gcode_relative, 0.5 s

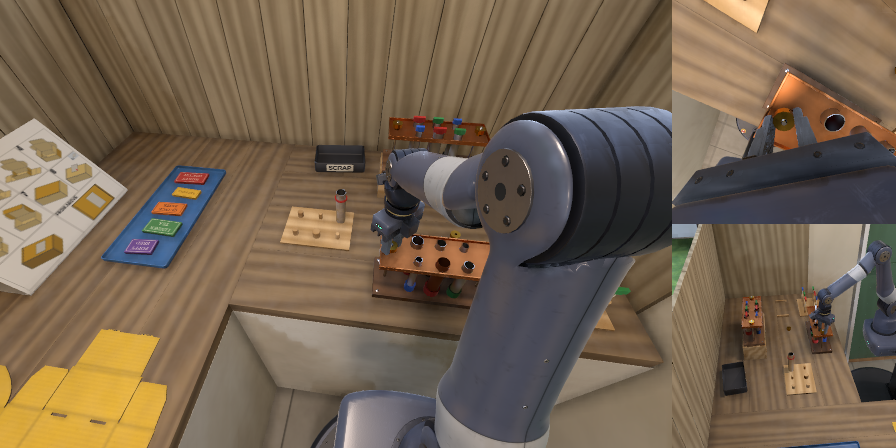R 460 107 153, 0 0 -100, 73 -68 1, 29. Base. Camera 19 167 702, 66 11 -74, 17 -99 0

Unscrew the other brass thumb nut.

G91 G1 X0.2 Y0.5 Z0.2 A-0.1 B0.3 C24.9 S20.9
